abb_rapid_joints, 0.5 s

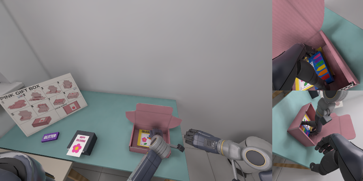R joints 103 52 -103 115 83 -56 -84, 402 -237 883, 50 0 -87, 15 98 9, 40, tips 15 20 125, 21 74 125, 4 74 125, -12 75 122, -28 77 109. L joints 85 -25 -115 84 -44 -62 35, 429 -67 760, 2 1 -100, -100 0 -2, 96, tips 15 12 123, 21 -101 126, 4 -99 126, -12 -99 121, -28 -97 106. Torso joints 579. Base. Camera 115 13 1448, 74 13 -66, 17 -99 0
T_ROB_R: MoveAbsJ [102.6,52.1,-102.8,114.7,83.4,-56.0,-84.3], vmax, fine, tool0;
T_ROB_R: g_MoveTo 39.6;
T_ROB_R: Set_thumb [15.3,19.6,124.6];
T_ROB_R: Set_index [21.2,74.0,125.3];
T_ROB_R: Set_middle [4.0,74.2,125.2];
T_ROB_R: Set_ring [-12.4,75.1,121.6];
T_ROB_R: Set_little [-27.5,77.1,108.9];
T_ROB_L: MoveAbsJ [84.5,-25.2,-114.6,83.7,-44.0,-62.2,35.2], vmax, fine, tool0;
T_ROB_L: g_MoveTo 96.0;
T_ROB_L: Set_thumb [15.5,11.9,123.1];
T_ROB_L: Set_index [20.7,-100.6,125.9];
T_ROB_L: Set_middle [3.7,-99.3,125.8];
T_ROB_L: Set_ring [-12.0,-99.2,121.3];
T_ROB_L: Set_little [-27.6,-97.3,106.0];
Set_torso [578.6];
Set_base [0.0,0.0,0.0];

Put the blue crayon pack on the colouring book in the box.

T_ROB_R: g_MoveTo 40.0;
T_ROB_R: Set_thumb [15.5,20.0,125.1];
T_ROB_R: Set_index [21.2,74.8,125.2];
T_ROB_R: Set_ring [-12.8,75.2,121.5];
T_ROB_R: Set_little [-27.8,77.7,108.9];
T_ROB_L: MoveAbsJ [84.5,-25.2,-114.6,83.6,-44.0,-62.2,35.4], vmax, fine, tool0;
T_ROB_L: Set_thumb [15.4,14.6,121.9];
T_ROB_L: Set_index [20.7,-103.3,124.7];
T_ROB_L: Set_middle [3.7,-101.4,125.7];
T_ROB_L: Set_ring [-12.1,-102.1,121.3];
T_ROB_L: Set_little [-27.6,-99.3,105.0];
Set_base [-0.2,0.0,0.0];
